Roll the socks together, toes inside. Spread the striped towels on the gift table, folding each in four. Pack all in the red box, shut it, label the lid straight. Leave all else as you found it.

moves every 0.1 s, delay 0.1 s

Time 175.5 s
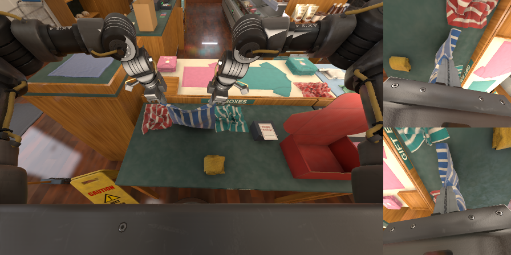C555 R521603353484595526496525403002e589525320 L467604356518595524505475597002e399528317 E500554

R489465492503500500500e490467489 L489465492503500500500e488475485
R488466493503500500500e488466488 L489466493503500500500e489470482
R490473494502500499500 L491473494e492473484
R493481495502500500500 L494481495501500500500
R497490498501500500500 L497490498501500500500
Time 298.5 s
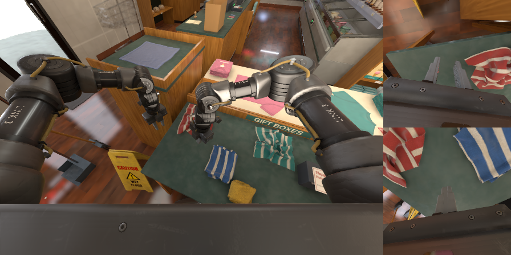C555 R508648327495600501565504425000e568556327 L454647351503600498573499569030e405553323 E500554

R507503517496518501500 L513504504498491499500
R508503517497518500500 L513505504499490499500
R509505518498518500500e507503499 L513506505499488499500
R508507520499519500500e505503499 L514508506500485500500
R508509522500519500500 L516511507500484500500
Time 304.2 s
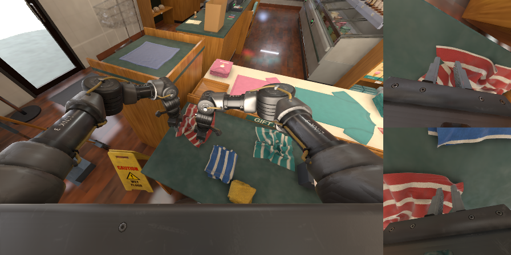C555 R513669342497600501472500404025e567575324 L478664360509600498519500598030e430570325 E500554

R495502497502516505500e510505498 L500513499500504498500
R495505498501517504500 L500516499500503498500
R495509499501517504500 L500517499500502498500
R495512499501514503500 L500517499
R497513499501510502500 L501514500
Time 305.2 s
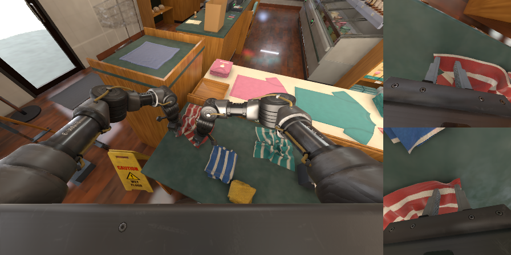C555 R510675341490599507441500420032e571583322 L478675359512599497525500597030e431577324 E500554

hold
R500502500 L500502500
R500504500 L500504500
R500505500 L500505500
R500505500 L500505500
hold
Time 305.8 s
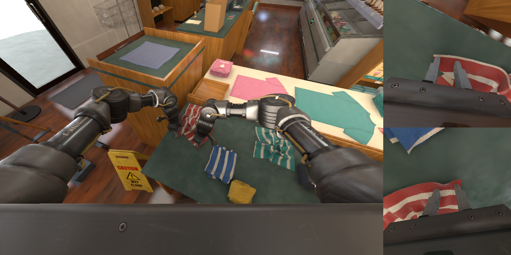C555 R510676341490599507441500420032e571583321 L478676359512599497525500597030e431578323 E500554

hold
hold
R500501500500500500496 L500502500500501500496
hold
hold
R500501500500500500496 L500502500500500500496
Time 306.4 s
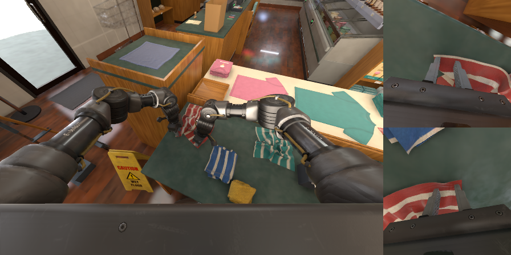C555 R510676341490599507441500419028e571584322 L478676359512599497525500597026e431578324 E500554

hold
R500501500500500500496 L500502500500500500496
hold
R500501500500500500496 L500502500500500500496
hold
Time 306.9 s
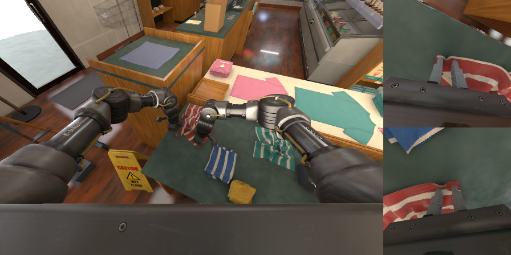C555 R510676341490599508441500419021e571584322 L478676359512599497525500597019e431578324 E500554

R500501500500500500496 L500502500499500500496
hold
R500501500500500500497 L500502500500500500497
hold
R500501501500500500497 L500502500500500500497
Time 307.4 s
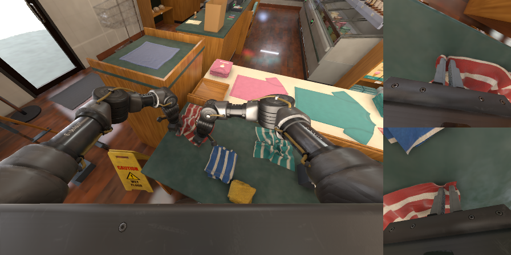C555 R510676341490599508441500419010e571584322 L478676359512599497525500597008e432578324 E500554

hold
R500502501500500500497 L500502500500500500497
hold
R501503500
L500502500499500500506
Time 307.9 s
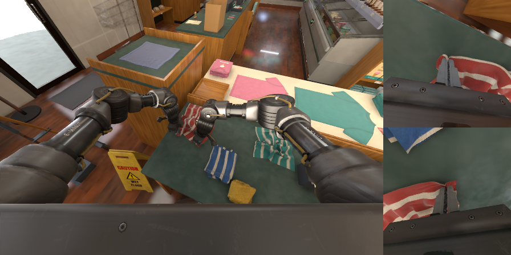C555 R510676341490599508441500419004e571584322 L478676359512599497525500597002e432578324 E500554

hold
R501503500499500499506 L500502500500500500500
hold
hold
hold
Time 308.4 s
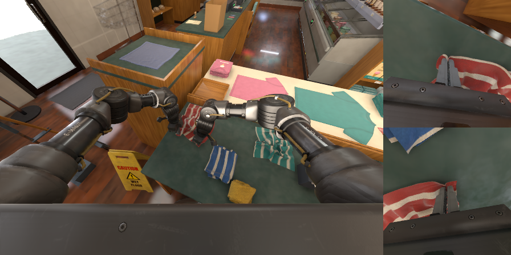C555 R510676341490599507441500419004e571584322 L478676359512599497525500597002e432578324 E500554

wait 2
R502492499501500500504 L499492500500500500504
R503480499501499499500 L497480499501501499500
R505466499502497499504 L496465499502502499500e480474506
R506457498502496499504e509469508 L495456498502502499500
R508451497502496498500e508456510 L495450500502502499500
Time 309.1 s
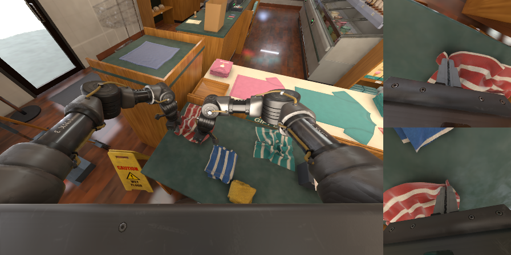C556 R511667340491599509443502418002e573579322 L477667359512599499527498596002e427573324 E500554

R509451497502496497500e503446510 L495451501503503499500
R510451498503496497500e502444507 L495452503504504499500
R511452499504496497500e502442505 L494452505505504499500
R512451500504496496500e502445501 L494451506505503499500
R513452500504496496500e502448498 L495453506505503499500
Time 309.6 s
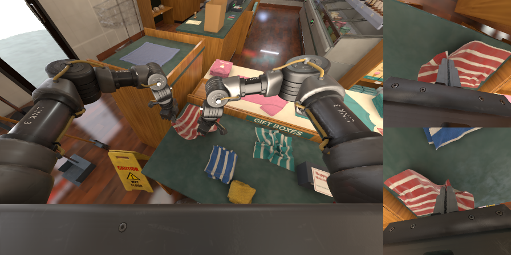C555 R515646340494599514448509415002e576555326 L474646360514599504531491595002e417557325 E500554

R513451502504496496500e503446494 L496451507505503499500
R512453503504496496500e503450492 L497454506505504499500
R511453506505497496500e500447489 L498453509506503499500e492464494
R511452510505497496500e500450487 L500452512507503498500e494461494
R512453513506498496500e501454485 L503453516507502498500
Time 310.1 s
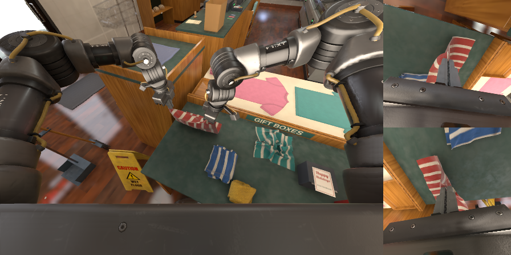C555 R522619341499597522455520413002e577528323 L472619364517598514537481591002e410541323 E500554

R514453518507498496500e501454482 L505453521508502498500
R515455522507498495500e501458482 L509455526508502498500
R515458526507498495500e503468484 L510458529508502497500
R515463528506499496500e505478487 L512463530507502497500
R516466531506499497500 L513466533507501498500
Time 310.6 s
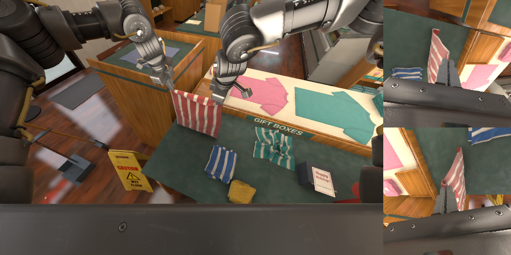C555 R529597352505594533460532414002e578508315 L476597376522594526539468586002e412527321 E500554

R518471535506500497500 L516471536506500498500
R519474537506500497500 L517474538506500498500
R516481533505500497500 L515482533505500498500
R512487525 L511487525504500499500
R506494513502500499500 L505494514
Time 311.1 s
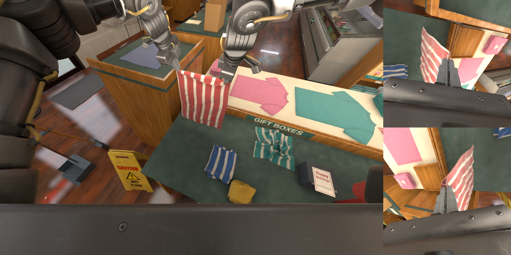C555 R537584368509591541462541417002e580502311 L483584392525591533538459583002e425522322 E500554

hold
hold
hold
R500500500
hold
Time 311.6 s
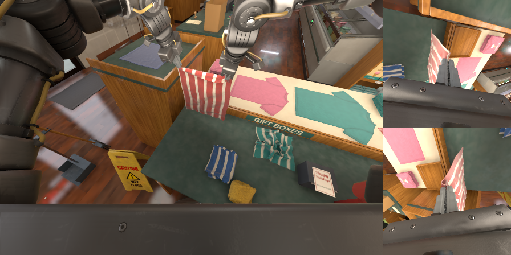C555 R538583370509590542462542418002e581502312 L484583395526590535538458582002e429522322 E500554

hold
hold
R500500499
hold
hold
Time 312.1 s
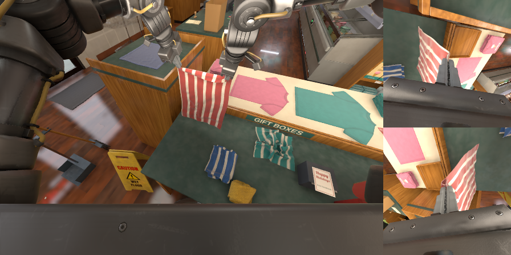C555 R538583370509590542462542418002e581502312 L484583395525590534538458582002e429522322 E500554

hold
hold
hold
hold
hold
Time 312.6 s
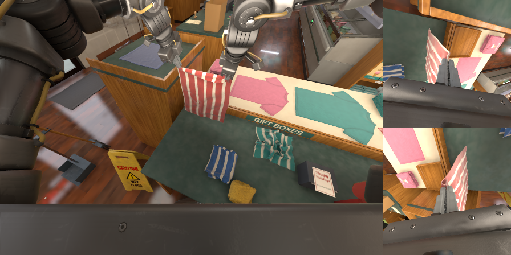C555 R538583370509590542462542418002e581502312 L484583395525590534538458582002e429522322 E500554

hold
hold
hold
hold
hold
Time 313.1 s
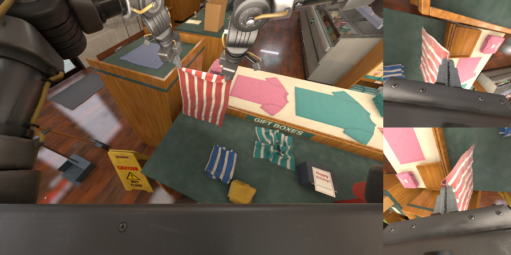C555 R538583370509590542462542418002e581502312 L484583395525590534538458582002e429522322 E500554

hold
hold
hold
hold
hold
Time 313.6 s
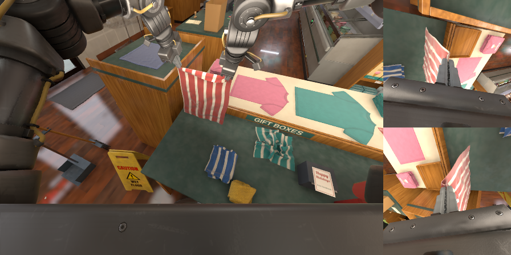C555 R538583370509590542462542418002e581502312 L484583395525590534538458582002e429522322 E500554

hold
R498508495 L498507495
R495516489 L495516490
R492526483e496508506 L491526483
R489530478e494510507 L488531478
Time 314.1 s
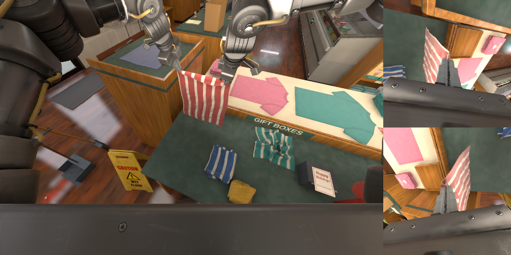C555 R536587368509590542462542418002e581504312 L483587392525590535538458582002e426523322 E500554

R488534474499500500500e492513509 L487534474499500500500
R488533472e491514509 L487534473
R488532472498500500500e489514509 L488532472
R488532471e486514509 L487532471498500501500
R487532470498500501500 L486531470
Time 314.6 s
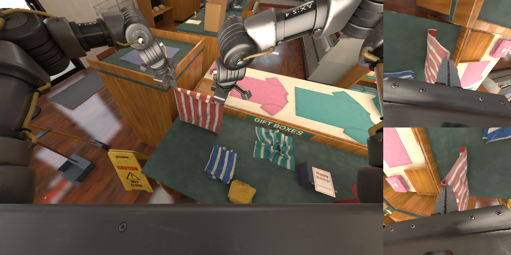C555 R530603355509591541462541417002e577510316 L477603379525591534538458583002e411532322 E500554

R487531470 L486531470
R487531470 L486531469499500500500e478515495
R487530470499500500500 L486531470498500501500
R487530470498500500500 L486531470
R487531470 L486531471
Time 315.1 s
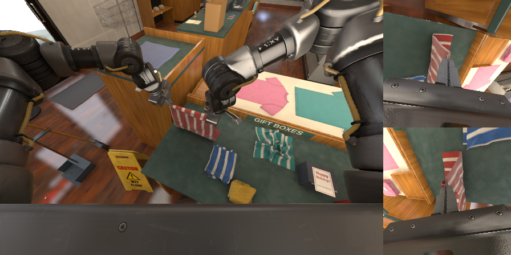C555 R524619340508592539462539416002e567519321 L470619365524592531539461584002e400540320 E500554

R487532470498500501500 L486531471498500501500
R486532470498500501500e474523506 L486532471497500501500
R487532471496500501500e475524504 L487533471496500502500
R488532471496500502500 L487533471496500502500
R488532471495500502500 L487532472496500502500
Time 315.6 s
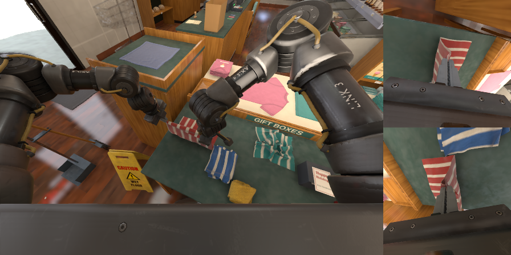C555 R517635326507593535461535415002e554530324 L464635350522593528539465585002e393550318 E500554

R488532471495500502500 L487532471495500502500
R487533471495500502500 L487533471495500503500e494516497
R487533471495500502500 L486533471495500503500
R487533471495500502500 L487533471495500503500
R487532471495500502500 L487532472495500502500
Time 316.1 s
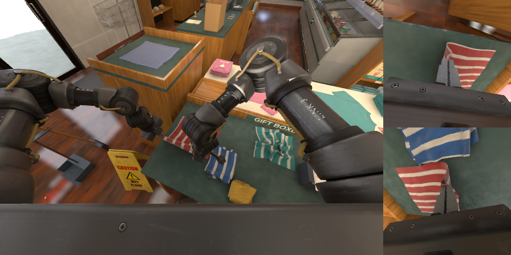C555 R512649313503596528460527412002e545546325 L458649337519596521540473587002e389558315 E500554

R487533470494500503500 L486533471494500503500
R487532470492500504500 L486532470493500503500
R487532470490500504500e510544497 L486532470491500504500
R488532471490500505500e515545496 L487532471490500505500
R491527477491500504500 L490526478491500505500
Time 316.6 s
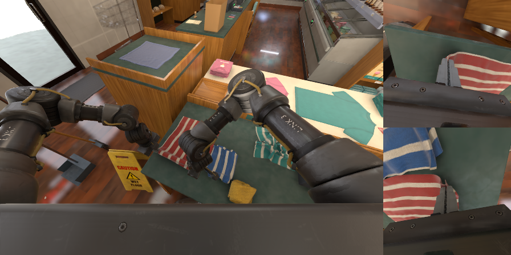C555 R504667297498599515459513410002e542565324 L451667321514599508541487590002e387570312 E500554

R494520484493500504500 L493520484493500504500
R497510492 L496510492
L498504497
R500500500
L500500500
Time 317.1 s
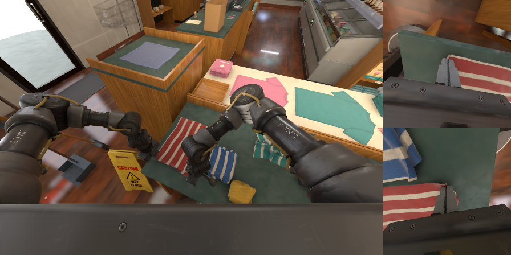C555 R502674291493599508459504409002e546576322 L448675316510600500542496591002e388575312 E500554

hold
hold
R500500500498500501500 L500495500494500503500
R500499499496500501500 L500491500489500505500
R500500500495500502500 L500491501486500507500
R501500501495500502500 L501495503486500507500
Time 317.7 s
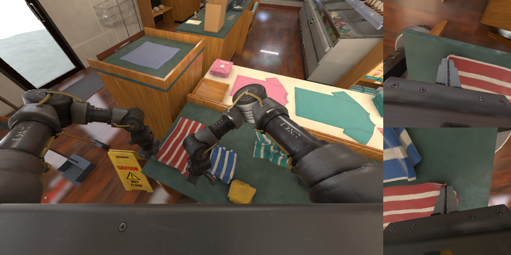C555 R502674291492600504458501409002e548576323 L448673316506599491542506591002e391573314 E500554

R502501501494500503500 L502502505486500507500
R502501502494500502500 L503507508487500506500
R501501502495500502500 L503506506491500504500
hold
hold
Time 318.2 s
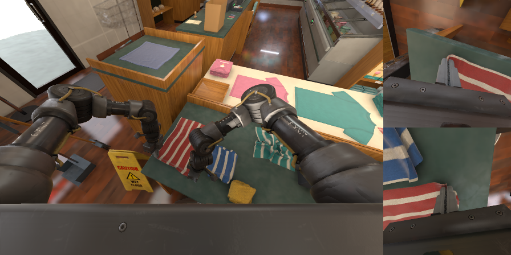C556 R502675292488599496459491409002e555577323 L449674318497596471540528587002e404573319 E500554

L499500499
hold
hold
hold
R501500500
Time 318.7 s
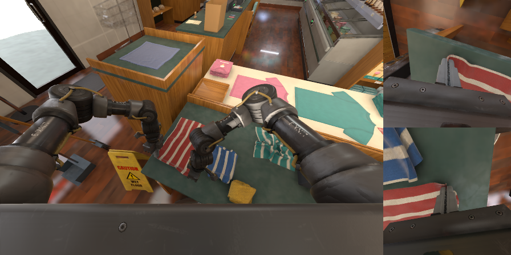C555 R502675292488599496459491409002e556577323 L449674318497596471540528587002e405573320 E500554

R501500500
hold
hold
R501501500500500500534 L500500500500500500534
hold
hold
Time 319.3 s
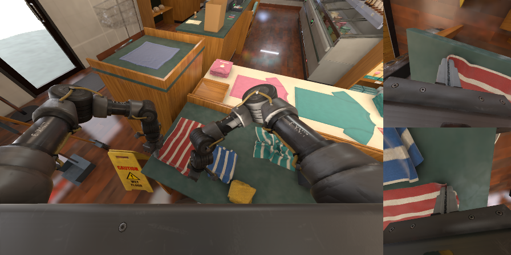C555 R502675292488599496459491409002e557577323 L449674318497596471540528587002e405573320 E500554

hold
hold
hold
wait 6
R499499500
hold
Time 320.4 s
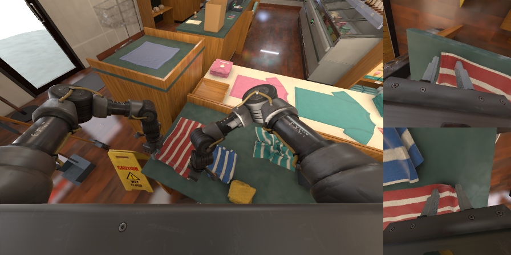C555 R502675292488599496459491409036e557577323 L449674318497596471540528587036e405573320 E500554

hold
hold
R501489501 L500490501502500500500
R502477503501500499500 L501479503504500499500e491482501
R504469509502500499500 L503470508507500497500
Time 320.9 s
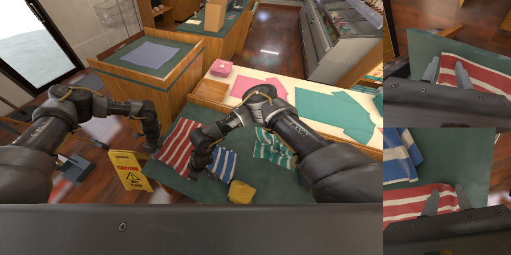C555 R502674292488599496459491409036e557576324 L449673318497596472540527588036e404573320 E500554

R507468515503500498500 L506469513508500497500
R513471528504500497500e509465506 L512471524509500497500
R518477538504500497500e517467505 L517477535509500497500
R521485545503500497500 L521486541509500497500
R521494544502500498500 L521495542508500498500
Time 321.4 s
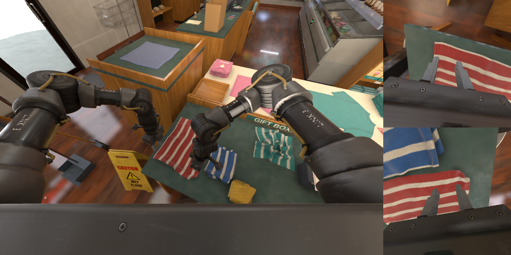C555 R507659303492600501459498409036e560561327 L454659328502599486541512590036e402562321 E500554

R520503543501500498500 L522503541507501498500
R520509540 L520508540506500499500
R516512533500500499500 L517511532505500499500
R512511523500500499500 L513511523
R506507512 L507508511
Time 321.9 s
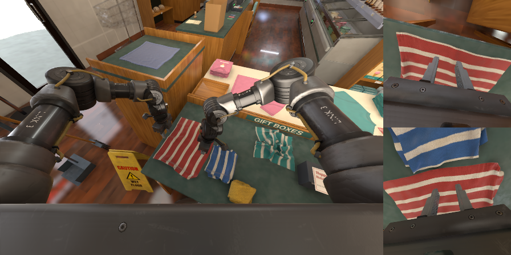C555 R516660323494600502459500409036e572558327 L463660347504600496541502591036e413563324 E500554

L502503504
L499500500501500500500
hold
hold
R501508498e498503500 L500508499
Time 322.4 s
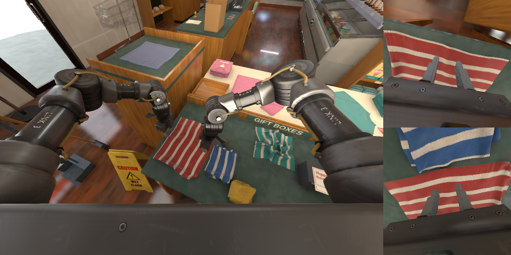C555 R518662326495600502459500409036e573559327 L465662350505600498542500591036e416564325 E500554

R502516496 L499516498
R503522494 L498522497
R502521495 L497521497e502512498
R503521495 L498521497e502511498
R502519495 L499519497
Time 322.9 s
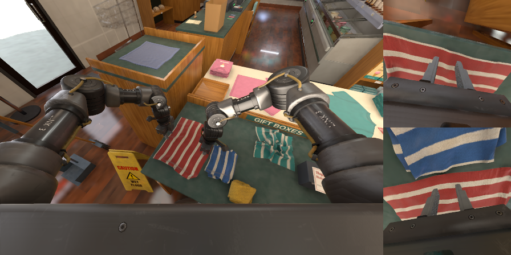C555 R519669324495600502459500409036e572564326 L464669349505600498542500591036e416569324 E500554

R502513496 L499513498
hold
hold
hold
hold
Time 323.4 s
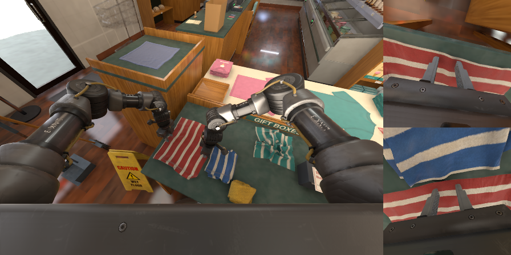C555 R519675323495600502459500409036e572569325 L464674348505600498542500591036e417572323 E500554

hold
R500502500 L501502500
R500504500 L500504500
R500506500 L500506499
R500505500 L500505500
hold
L500501500
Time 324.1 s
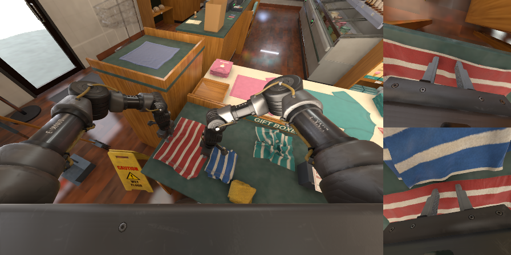C555 R520676323495600502459500409036e572570325 L464676348505600498542500591036e417573323 E500554

hold
hold
R501501503 L501501503
R503501507 L503501507
R505501512 L505501511
R506501514 L507501514
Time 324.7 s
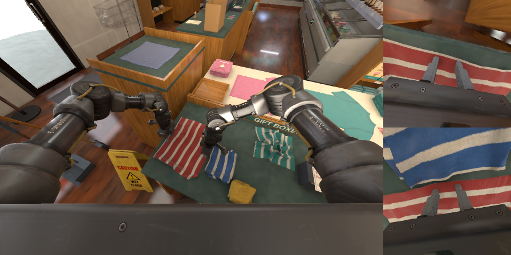C555 R520676324495600502459500409036e572570325 L464676349505600498542500591036e419573324 E500554

R507501516 L507501516
R507500515 L507500515
R507497513 L505497512
R504493509e503491501 L504493508
R502491505e500488502 L502491505
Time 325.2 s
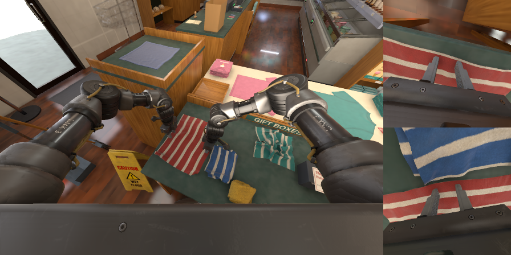C555 R523676331495600502459500409036e575569325 L468676356505600497542500591036e425573324 E500554

R500491501e501492501 L501491502
Re502497500
hold
R501500500
L500500500
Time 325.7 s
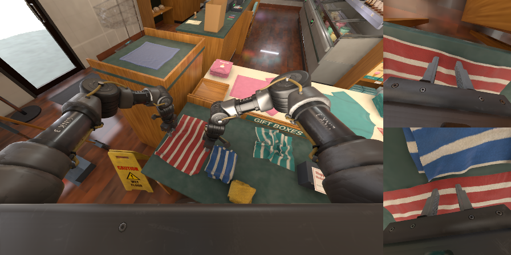C555 R523674332495600502459500409036e575566325 L468673357505600498542500591036e426572325 E500554

hold
hold
hold
L499499499
hold
hold
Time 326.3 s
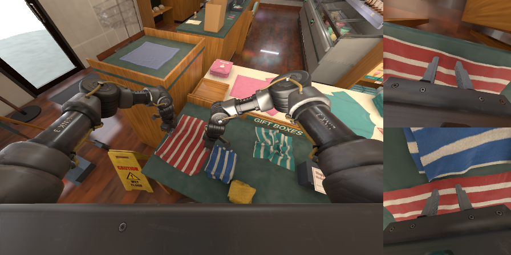C555 R524673332495600502459500409036e575566325 L468673357505600498542500591036e425572324 E500554

hold
R499502497 L499502498
R497503494 L499504496
R496505491 L498505494
R497504491 L498504495
R498503494 L498502496
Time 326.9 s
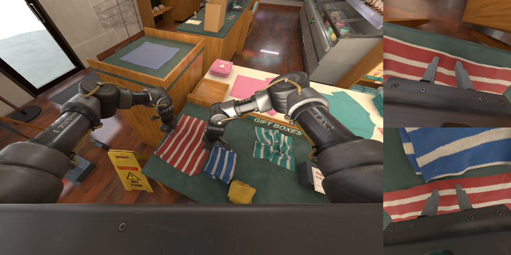C555 R523674330495600503459500409036e574567325 L467675356505600498542500591036e424572324 E500554

hold
hold
hold
R501502500 L501502500
R500504500 L500504500
R500505500 L500505500
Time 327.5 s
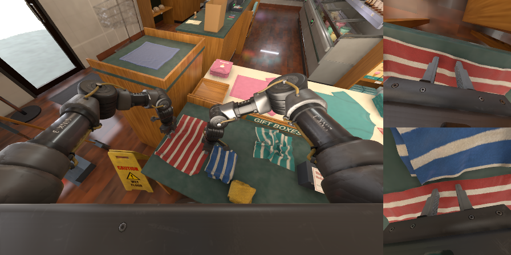C555 R522675328495600502459500409036e574568325 L467675355505600498542500591036e423573324 E500554

R500504500 L500505501
R500503500
hold
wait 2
R500502499500500500496 L500501499500500500496
hold
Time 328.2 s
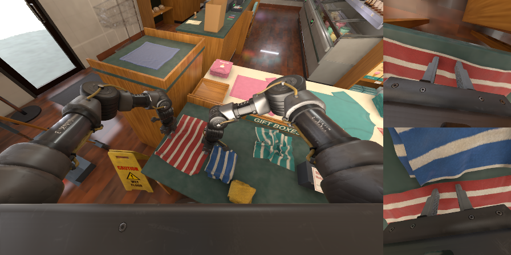C555 R522677329495600502459500409036e574570325 L467677355505600498542500591036e424574324 E500554

hold
R500502500500500500506 L500501500500500500496
R501502500500500500506
R501502500500500500506 L500501500500500500496
R501502500500500500506
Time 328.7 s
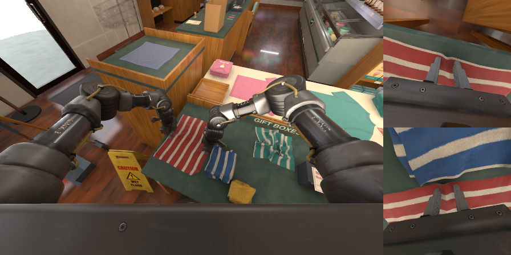C555 R522677329495600502459500409028e574570325 L467677355504600498542500591028e424574324 E500554

R500502500500500500506 L500501500500500500496
R500502500500500500506
R500502500500500500506 L500501500500500500496
R500502500500500500506
R501502500500500500506 L500501501500500500496
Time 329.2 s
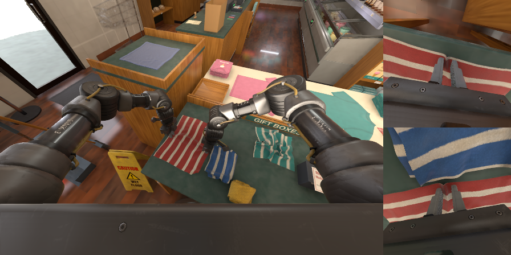C555 R522677329495600503459500409020e574570325 L467677355504600498542500591017e424574324 E500554

R501502500500500500506
R501502500500500500506 L499501500499500500497
R500502500500500500506
R500502500500500500506 L500501500500500500497
R500502499500500500506
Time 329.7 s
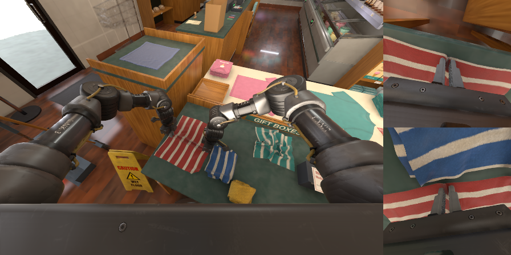C555 R522677329495600503459500409009e574570325 L467677355504600498542500591009e424574324 E500554

R500502499500500500506 L500501500500500499497
R501502499499500500506
L500501500500500500500
R500502499500500500506
hold
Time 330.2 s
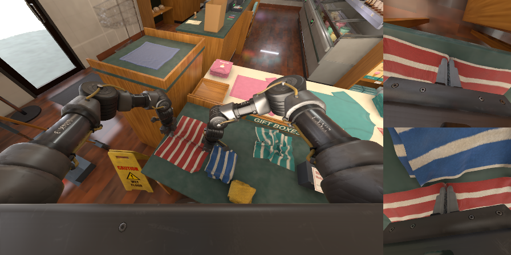C555 R522677329495600502459500409003e574570325 L467677355505600498542500591002e424574324 E500554

L500501501500500500506
hold
hold
hold
hold
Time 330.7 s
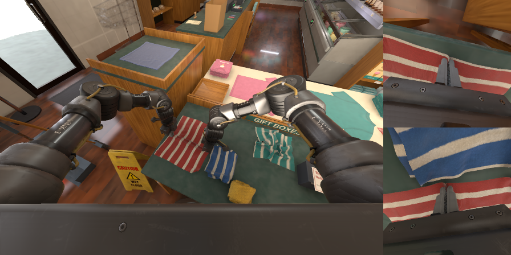C555 R522677329495600503458501409003e574570325 L467677355505600498542500591003e424574324 E500554

hold
R498494498499500500504 L497493499500500500504
R496484497 L494484497
R493473495e496479504 L492473495
R491466492e496475504 L491466491
R491464488e495472504 L491463488
R492463485 L492463485e480472500
